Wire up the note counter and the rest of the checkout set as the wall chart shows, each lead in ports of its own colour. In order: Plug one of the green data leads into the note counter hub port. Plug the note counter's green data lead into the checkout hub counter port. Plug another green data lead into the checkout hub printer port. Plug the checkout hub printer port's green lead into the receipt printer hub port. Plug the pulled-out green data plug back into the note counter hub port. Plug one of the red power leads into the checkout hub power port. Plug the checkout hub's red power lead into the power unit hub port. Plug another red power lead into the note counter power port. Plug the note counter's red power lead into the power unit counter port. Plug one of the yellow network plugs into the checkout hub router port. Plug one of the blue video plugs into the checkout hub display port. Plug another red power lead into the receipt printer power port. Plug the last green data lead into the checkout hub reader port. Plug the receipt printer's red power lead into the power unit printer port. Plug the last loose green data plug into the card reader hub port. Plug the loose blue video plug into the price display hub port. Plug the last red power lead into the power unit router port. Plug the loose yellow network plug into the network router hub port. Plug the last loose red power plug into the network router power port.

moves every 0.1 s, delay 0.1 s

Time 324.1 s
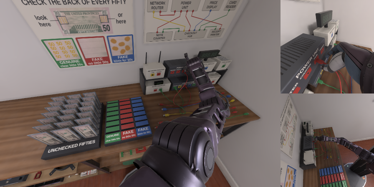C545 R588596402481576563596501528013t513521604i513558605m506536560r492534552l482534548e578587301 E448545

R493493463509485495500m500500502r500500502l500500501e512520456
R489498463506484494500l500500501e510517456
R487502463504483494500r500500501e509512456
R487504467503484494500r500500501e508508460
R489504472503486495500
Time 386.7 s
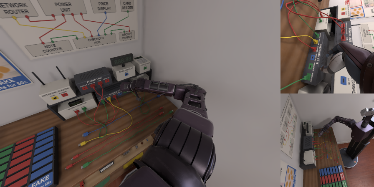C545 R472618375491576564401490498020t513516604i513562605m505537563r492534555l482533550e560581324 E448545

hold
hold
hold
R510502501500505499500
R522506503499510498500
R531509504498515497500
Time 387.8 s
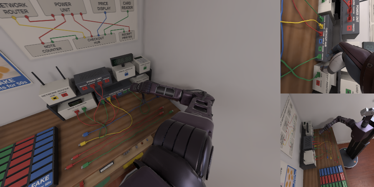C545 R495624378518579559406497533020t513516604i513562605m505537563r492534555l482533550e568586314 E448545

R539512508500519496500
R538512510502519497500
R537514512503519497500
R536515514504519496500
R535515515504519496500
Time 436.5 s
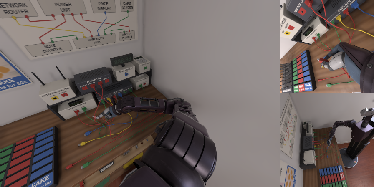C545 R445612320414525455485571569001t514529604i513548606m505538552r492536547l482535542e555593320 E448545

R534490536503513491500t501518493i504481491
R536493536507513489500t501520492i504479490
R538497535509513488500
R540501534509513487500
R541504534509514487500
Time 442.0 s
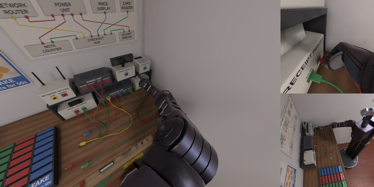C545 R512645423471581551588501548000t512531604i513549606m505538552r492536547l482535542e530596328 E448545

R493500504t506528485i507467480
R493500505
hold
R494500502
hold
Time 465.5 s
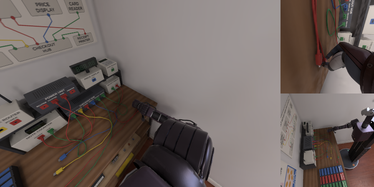C545 R494654369525571566406500535001t513529604i513547606m505537556r492534551l483533546e559614294 E448545

R499475499500497500500t502519493i503481492m500500498r500500498l500501498
R498462498500492500500t501512496i502487495m500501498r500501498
R495455496500488500500t501510497i501489496
R488451492500485500500t502511496i500487495l500501499
R481451488500484500500t503514496i503486495r499501499
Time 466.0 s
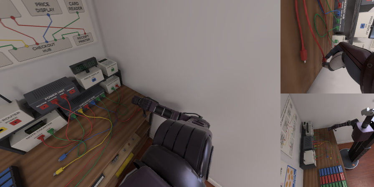C545 R493638367516571569403500523002t512528604i513548606m505538553r492535548l482534544e567600303 E448545

R472458482500484500500t503516494i503483493
R465464477500484500500t503518493i503481492l500501500
R462468475499484500500t503520492i503479490r500501499
R461471474499484500500t503522491i503477489
R460472474500483500500t504521491
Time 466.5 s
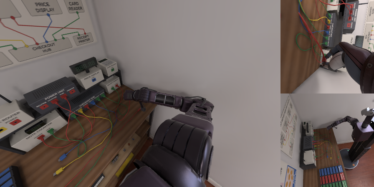C545 R476617357496571570400500494001t512529604i515548606m505538553r491536547l482535543e565587317 E448545

R459473474500483500500i503477489e477489524
R457477477500484501500e469502519
R453481479499484501500e461513516
R449486481499483501500
R447490483500483501500
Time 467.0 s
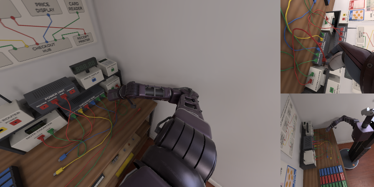C545 R454606345477571566406500466001t512529604i514548606m505538553r491536547l482535543e547589327 E448545

R446493484500483501500
R445494486500483500500
R445495489500483500500
R444496493500483501500
R447498504500484501500
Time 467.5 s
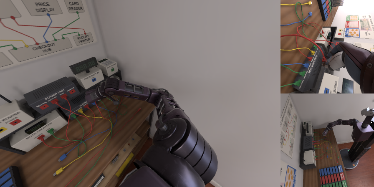C545 R426603338458571556420501440001t513529604i514548606m505538553r491536547l482535543e520594330 E448545

R450500515500484501500
R457500521500486501500
R465499522500488501500
R474499518501493501500
R482499512501497501500t505521491
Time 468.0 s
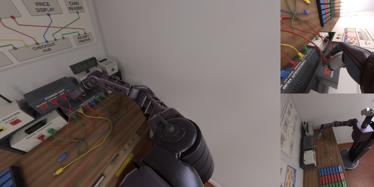C545 R404603347445571544437500422001t513529604i514548606m505538553r491536547l482535543e500589330 E448545

R490499505
Rt505518493i503480491
Rt503512496i502487495
Rt502510497i501489496
Rt501510497
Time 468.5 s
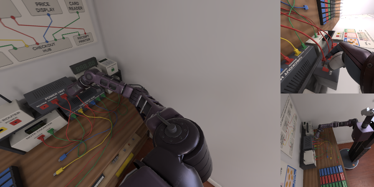C545 R400603350444571543438500421001t515529604i514548606m505538553r491536547l482535543e497588329 E448545

hold
hold
hold
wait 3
R498498500500497499500t500511496
R496496501501494499500
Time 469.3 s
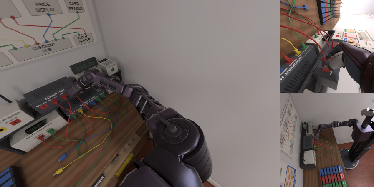C545 R400603350444571543439500421002t515528604i513548606m505538553r491536547l482535543e496588329 E448545

R494496502501495499500
R495498501
R496499501
R496499502
R497499501500499500500t499510497
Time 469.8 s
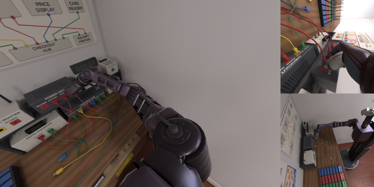C545 R397602351443571541443501418002t515528604i513548606m505538553r491536547l482535543e492585329 E448545

R498499501
R499499501501499500500
R499499501502499499500
R499500501502499499500t500513496i502487495
Rt500515495i503484494
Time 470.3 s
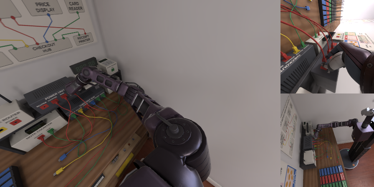C545 R396602352443571540445503417002t514528604i513548606m505538553r491536547l482535543e491584329 E448545

R499499501501499500500t500517494i503482493
Rt501519493i504480492
Rt501521492i502478490
Rt502522491i501477489
Ri504477489
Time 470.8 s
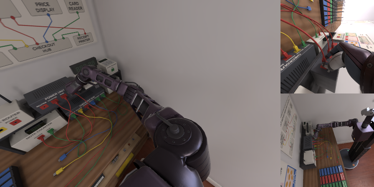C545 R396602353442571540446504416001t513529604i514548606m505538553r491536547l482535543e490584329 E448545

hold
R499500500
R498500500t504528486i506471483
R497500500t504530485i507469482
R496500501t504530484
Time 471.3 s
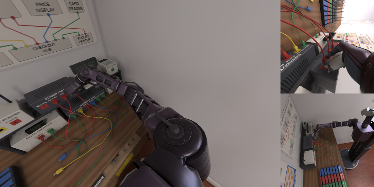C545 R396602353442571540446504416001t513529604i514547606m505538553r491536547l482535543e490584329 E448545

R496501502
R495501503
R494500504
R494500505
R494501505
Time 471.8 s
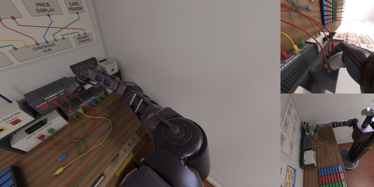C545 R395602353442571540446504416000t515530604i513548606m505538553r491536547l482535543e488583329 E448545

R495501505t501528485i507468481
hold
hold
hold
R498500501t500523489i505473486
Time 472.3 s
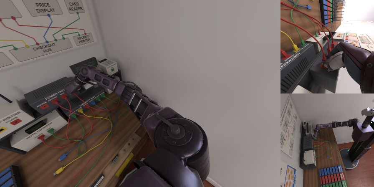C545 R394602354442571540446504416000t515530603i513548606m505538553r491536547l482535543e487583329 E448545

R500500500t500509497i502489496
R501500499t500499500i500501500
R502499498t500497500i499503500
Rt500495500i499504500
R502498497t499489500i499511498m500500503r500500501l500500502
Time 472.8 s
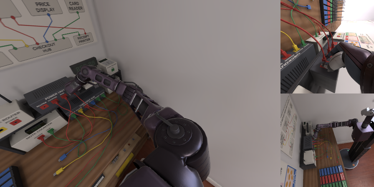C545 R395602353442571540446504416005t515527604i513552606m505538553r491536547l482535543e489583328 E448545

R508491493t498491501m500500504r500498505l500499503
R515483487499501499500t499495500i500507499m500498505r500499504l501497504
R518480482494503497500t499499500i500501500m500499506r500497504l501498504
R518481477489505496500m500500505r500498503l500500503
R516486474486507494500m500500504r500499503l500500502
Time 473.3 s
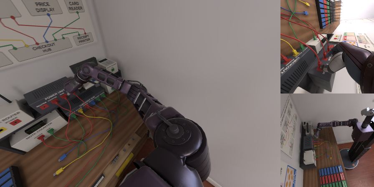C545 R402595346446576537442499418016t513519604i513560605m505536560r492533552l482533548e496583331 E448545

R515491471484508493500m500500502e512499504
R513496469483509493500l500500501e513498505
R512500467483509494500r500501501l500500501e510501503
R509502467484508494500e507505500
R508504467484508493500r500501501
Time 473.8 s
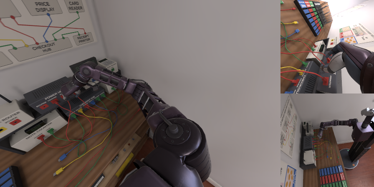C545 R409594330460590520429484431016t513519604i513560605m505536562r492534555l482533550e501584332 E448545

R507505466483508493500r500500501
R506505466483509494500
R505505466484509494500
R504506465484508493500
R503506465484508493500
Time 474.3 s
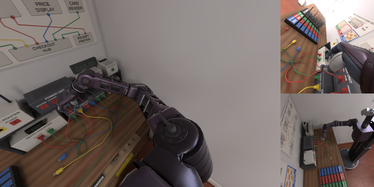C545 R413597312473596498417476449016t513519604i513560605m505536562r492534555l482533550e502589331 E448545

R503507465483508493500
R503507465484508494500
R504508465484509494500
R504510466484509493500
R504512466484509493500
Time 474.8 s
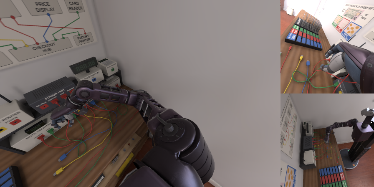C545 R415601294482595473408474471016t513519604i513560605m505536562r492534555l482533550e501596326 E448545

R505514466485510495500
R506516466487512496500
R506518467490514496500
R507519468491516496500
R508521468492517496500
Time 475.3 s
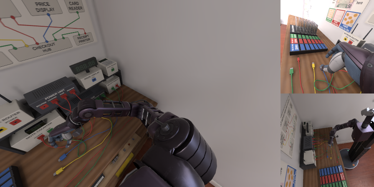C545 R418610277481588457402478498016t513519604i513560605m505536562r492534555l482533550e504607318 E448545

R508523469492517496500
R508524470492517497500
R508526471491517497500
R509527472492517497500
R508529473492517496500
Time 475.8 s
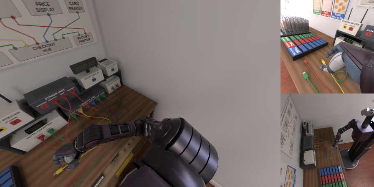C545 R422623261472582451406487531016t513519604i513560605m505536562r492534555l482533550e511623300 E448545

R507531476492517496500
R506534479492517496500
R505535484493517497500
R504535489493515497500
R502529494496510498500
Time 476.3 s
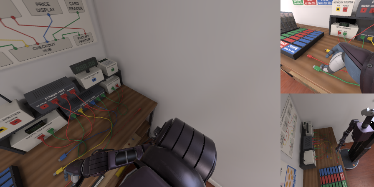C545 R424640252462577449419499559016t513519604i513560605m505536562r492534555l482533550e522631278 E448545

R500522498
R499512500500501500500
hold
hold
hold
R495505494500501500500
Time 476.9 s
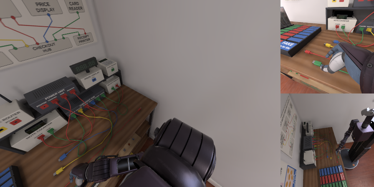C545 R425646252460576449421500562016t513519604i513560605m505536562r492534555l482533550e524631275 E448545

R490510488500502500500
R488514486501503500500
R490516488
R494515493500502500500
R497513497
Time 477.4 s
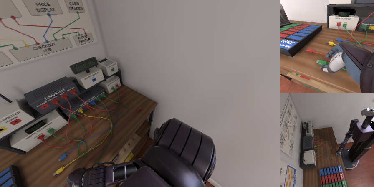C545 R420652247459577451423500564016t513519604i513560605m505536562r492534555l482533550e522632268 E448545

hold
hold
R500502500t499503500i500496500
Rt500510498i501490498m500500498r500500498l501500498
Rt501517496i502484496m500500497
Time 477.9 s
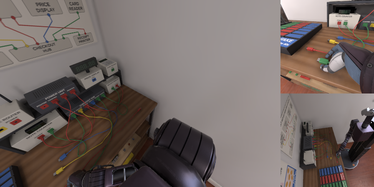C545 R420654247458576451424500565012t514522604i513557605m505536562r492534555l482533550e522632267 E448545

R500502499t502525491i504476490r500500497
Rt501520493i503482493m500500497l501500498
Rt500511497i500489496m500500497r500500498
Rt501512496i496488495r500500498l500500498
Rt502515494i498484493m500500497r500500498l500500498
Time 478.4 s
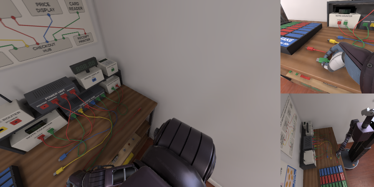C545 R420654247458576451424500565003t514528603i516552604m505536557r492533552l483533546e522632267 E448545

Rt502518493i501481492r500500498
Rt502520491i503479490m500500498r500500498l500500498
R499499500t502518493i503482493m500501498r500500498
R500488501500500501500t502521491i504480491r500501498l500501499e499499505
R500474502500500503500t501519492i503481492l500501499
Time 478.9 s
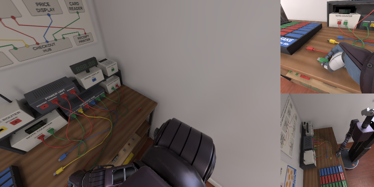C545 R420653247458576451424500565003t515528603i515551604m505537554r492533549l482533544e522632268 E448545

R501462509499500507500t501510496i501489496m500501499
R502457517498499511500t500506498i500493498r500501499l500501499
R503455525498499513500t502508498i496491497
R504456531498499514500t503512496i499488495
R505460537497500514500t503515494i501486494r499501499e512491538
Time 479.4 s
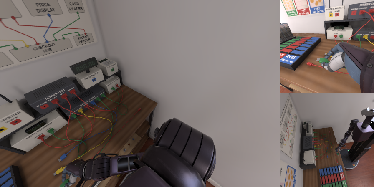C545 R421630257445566449425487564005t514527603i513551604m505538553r492535547l482535543e525631277 E448545

R506464541497500514500t503518493i503483493
R507468545498499515500t501516494i502486494
R507471547498499516500t501517493i503484493r500501500
R508475549497500515500t500520492i503481492
R508477550497502513500t501521491i504480491
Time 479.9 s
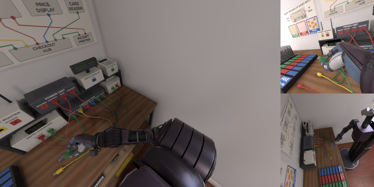C545 R425613280430546445430471565001t516530602i515550603m505538553r491536547l482535543e535622299 E448545

R508477550497507506500i502480490
R508476549497512499500t503518493i499480491
R509477548497515495500t504520491i503479490
R510479549497517495500t503522490i503478489
R513481549497517495500t502525489i505476489e506489512
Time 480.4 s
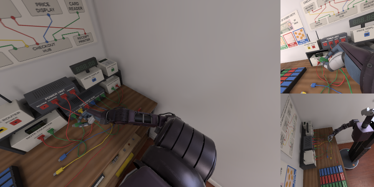C545 R430601307420543458445474579002t516529603i513550604m505538553r492536547l482535543e540615308 E448545

R517483549496517494500
R521486549496517494500
R524489548497517494500t501524489i505474487
R527493547497518494500
R529495546496518494500
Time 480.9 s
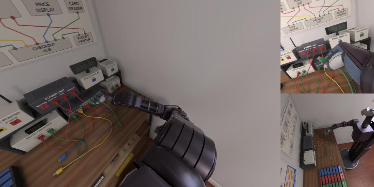C545 R441594333415549480469484594002t516530603i513551605m505538553r492536547l482535543e546607313 E448545

R529497546496518494500e515486506
R528498546496518494500e511485507
R526499548496519493500e506487508
R523500549496519493500e499489510
R518502551496519493500e492492512
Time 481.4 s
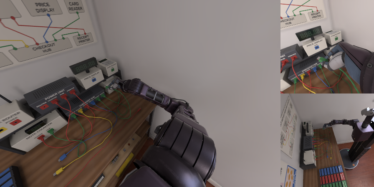C545 R455593359418558503499493600003t516529604i513551605m505538553r492536547l482535543e550600318 E448545

R514505552496519493500e486493513
R509507552496519493500e479495514
R506510551496519494500t500524489i505473486e473497514
R502513550496519494500e468498513
R499514550496519493500
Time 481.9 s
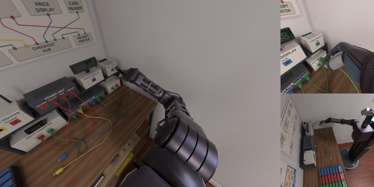C545 R461597388429567524531500595003t515529604i513551605m505538553r492536547l482535543e539597325 E448545

R493514548497519493500
R488513546497519493500
R481509539497517494500
R476505530497515494500
R477502520499509496500
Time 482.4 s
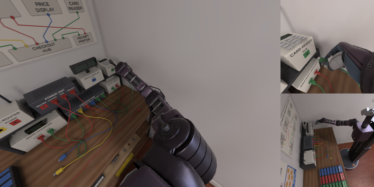C545 R455603411447576538559501581003t515529604i513551605m505538553r492536547l482535543e512592330 E448545

R481500512500504498500
R490499505
hold
Rt499521491i505476488
Rt498513495i503483493
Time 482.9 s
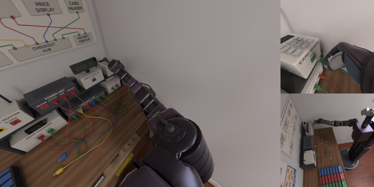C545 R451603415449577539562500579003t515529604i513551605m505538553r492536547l482535543e504589331 E448545

Rt497509497i502487495
hold
Rt500511497
R500499498t502512496i502489496
hold
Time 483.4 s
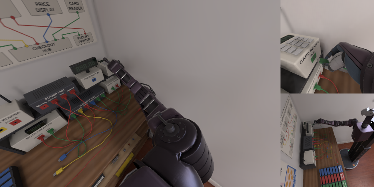C545 R451603414449577539562500579005t511527604i513550604m505538553r492536547l482535543e504589331 E448545

hold
hold
hold
R499498499499502499500
R498497500497503497500
R497496501496504496500
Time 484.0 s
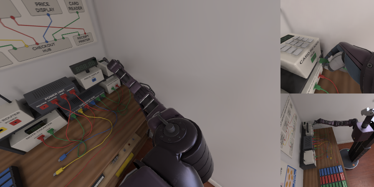C545 R450603415452578539563501577005t512527604i513551605m505538553r492536547l482535543e502587331 E448545

R497495502497504497500t503512496
R496496502
R496498501
R496499501
R497499502
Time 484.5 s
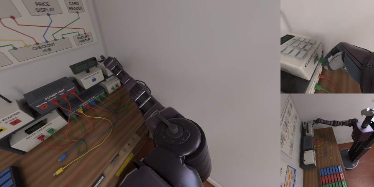C545 R448602416455581538566501575005t513527604i513551605m505538553r492536547l482535543e496583331 E448545

R497499501
R497499500
R497499500500500500500
Rt503515495i502486495
R497499499t504518494i503483494
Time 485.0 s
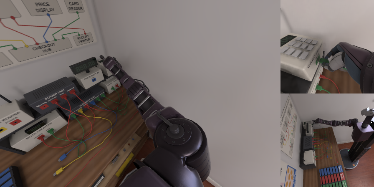C545 R447602417455581538566501575004t512527604i513551605m505538553r492536547l482535543e494581332 E448545

R497499499t504521492i503481492
Rt504523491i504478490
Rt505525489i503475487
Rt505525488i502473485
Ri503474486
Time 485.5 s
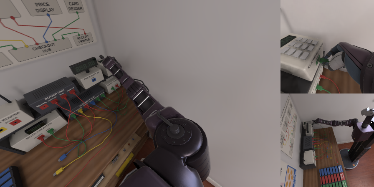C545 R447602417455581538566501575003t512529604i514551605m505538553r492536547l482535543e494581331 E448545

hold
hold
hold
hold
hold
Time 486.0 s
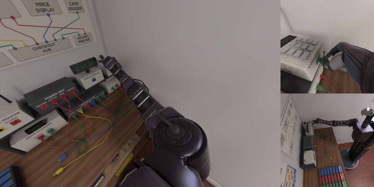C545 R447602417455581538566501575003t513529604i514551605m505538553r492536547l482535543e494581332 E448545

hold
R497501499t506528486i505472485
R495502499t506530484i505470483
R493502499i506470483
R493501500t506530484
R492501501
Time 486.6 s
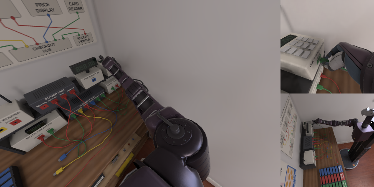C545 R446602417456581538567501575003t513529604i513551605m505538553r492536547l482535543e492581331 E448545

R491501501
R491501502
R491502502
hold
hold
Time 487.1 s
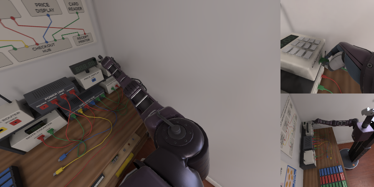C545 R444602418456581538567501574002t513530603i513552605m505538553r492536547l482535543e490579331 E448545

hold
R496500499t505522490i505476489
R499500498t502508497i502491497
R500500497t500499500i500501500
R501499497t500497500i500503500
Rt500495500i500504500
